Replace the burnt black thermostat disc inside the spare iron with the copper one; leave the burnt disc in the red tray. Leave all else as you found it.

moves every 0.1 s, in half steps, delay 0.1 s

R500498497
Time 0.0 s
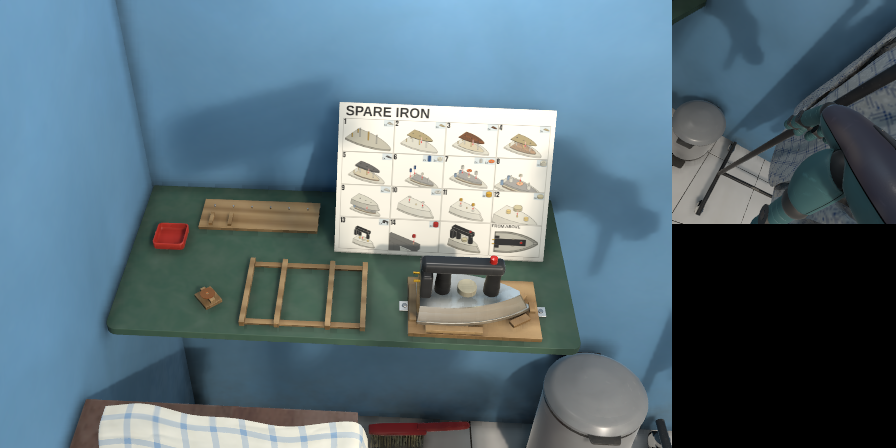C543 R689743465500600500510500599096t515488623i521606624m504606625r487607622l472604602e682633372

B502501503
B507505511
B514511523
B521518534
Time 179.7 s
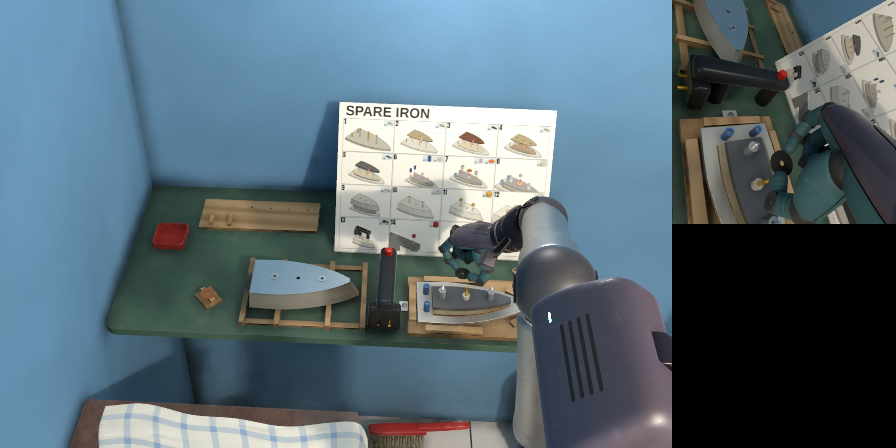C543 R554772509496600503428495570012t518528607i517565608m506544567r490541560l479540554e565683413

R345482547502506504500
R340492550502508504500e439518532
R339496552502508504500
R337498550503508505500
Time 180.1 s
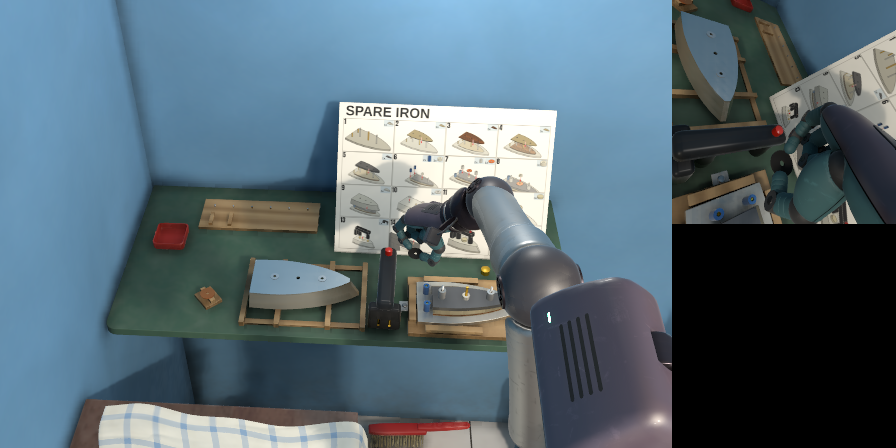C543 R533769516495600503431494572012t518528607i517565608m506544567r490541560l479540554e560684415

R337498550503508505500
R337498550503508505500
R337498550503510505500
R339498552503510505500e402556538
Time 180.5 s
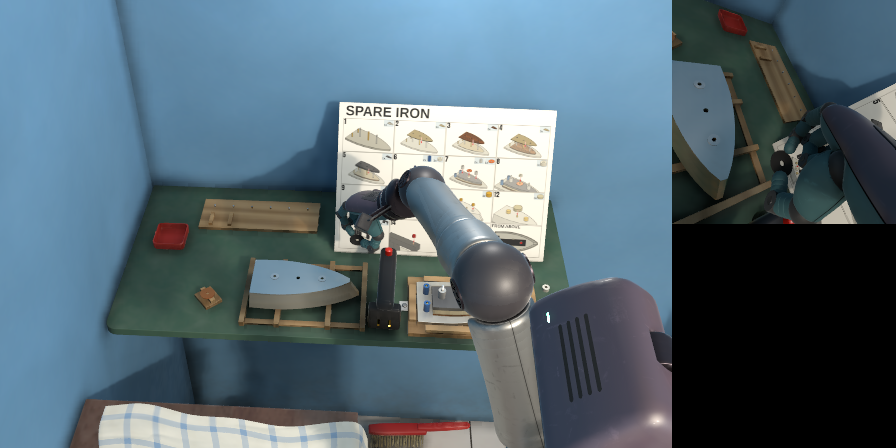C543 R506768524493600504434492575012t518528607i517565608m506544567r490541560l479540554e547689422

R340498550503508505500e399566538
R340500550503508508500t498501499i501495498m500500499r500501499l500501499e400576540
R340502550503510511500
R340504550507510517500
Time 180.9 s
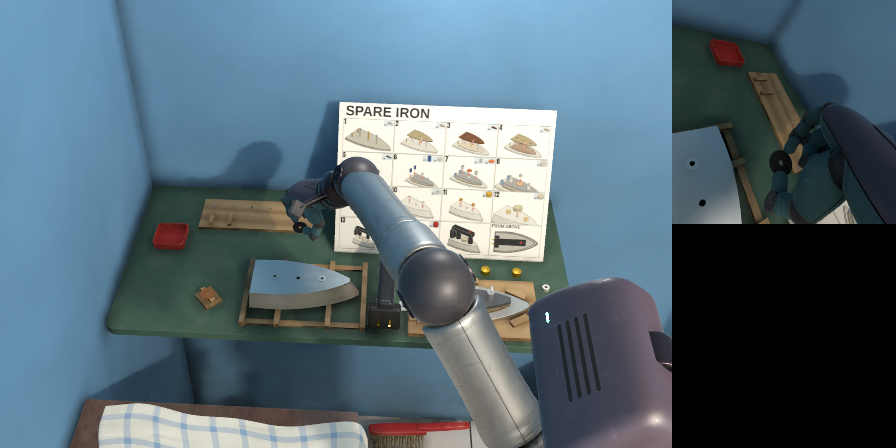C543 R480768533491599506438490578011t518528606i518564608m506544567r490541560l479540554e531699429

R343506550508512524500t500502499
R346508550512514532500
R347510551514516539500
R350514551517516544500
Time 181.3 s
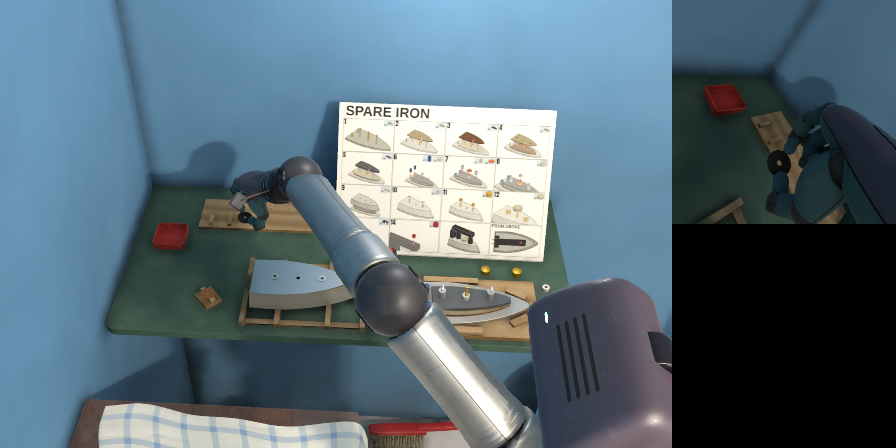C543 R453769541481598510445481581011t517528607i518564608m507544566r490542559l479541553e518713436

R353520554517516547500
R368526551515514546500
R391536544512512540500
R417544533509508532500
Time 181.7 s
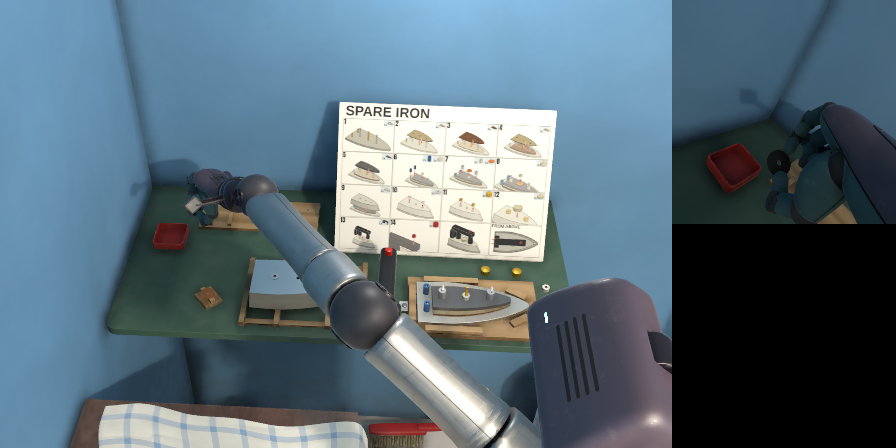C543 R427772550460589521459462583011t517528607i518564608m507544566r490542559l479541553e510731443

R440552525507506522500
R463548518505504515500
hold
R495514503
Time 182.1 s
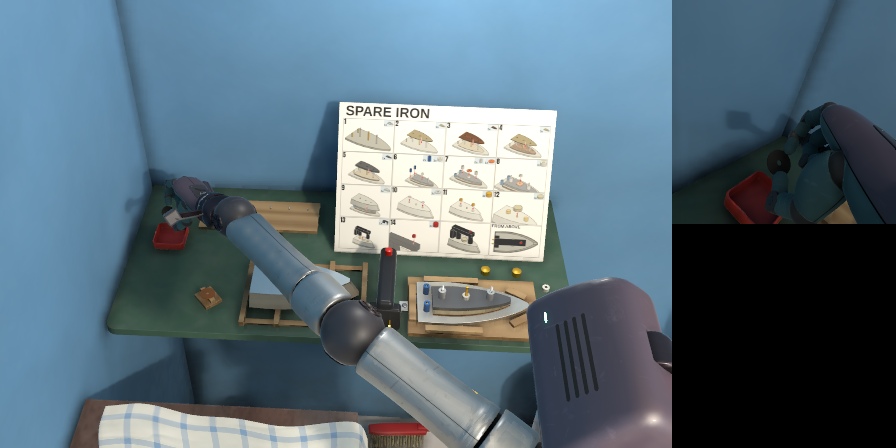C543 R415780555449582526468454583011t517528607i518564608m507544566r490542559l479541553e507748450

hold
hold
hold
hold
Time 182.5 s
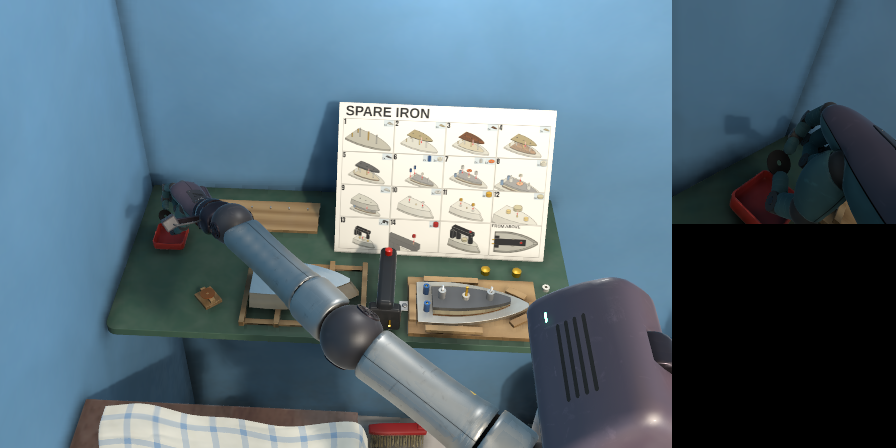C543 R413782555447581527469453583011t517528607i518564608m507544566r490542559l479541553e507751451

hold
R507496498
hold
hold
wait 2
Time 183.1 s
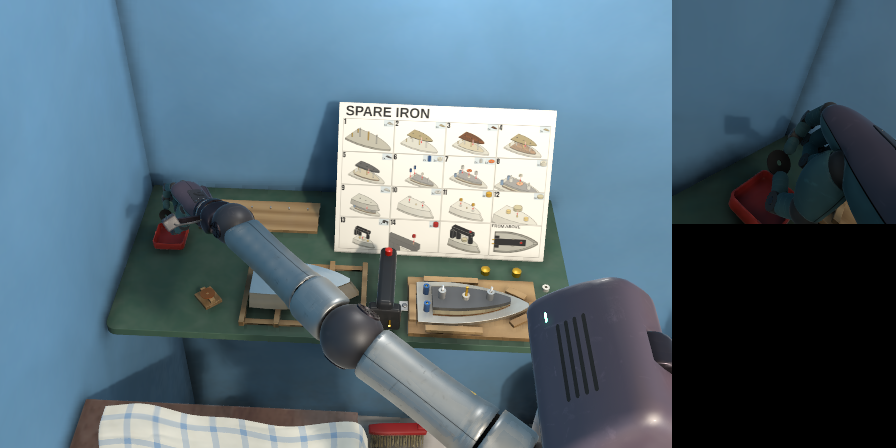C543 R414782555447581527470453583011t517528607i518564608m507544566r490542559l479541553e507750450

R507506498490506502500
R510514495482512502500
R512522492473516503500
R514526491472518504500
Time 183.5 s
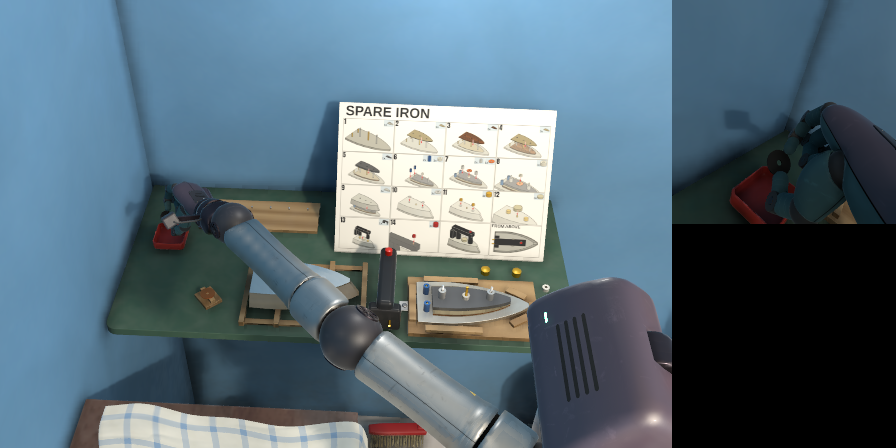C543 R414783555448582524473457586011t517528607i518564608m507544566r490542559l479541553e506751450

R512532492476514503500
R510534495485510502500
R505524497
Ri501497499
